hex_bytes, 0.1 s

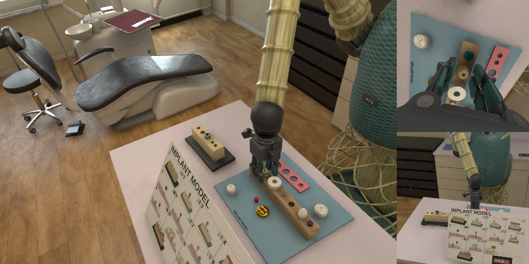R 127 716 586, 1 100 1, 89 -1 45, 40. Base. Camera 794, -8 66 74, 99 12 0

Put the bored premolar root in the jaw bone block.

800800800800800800E1E800800800
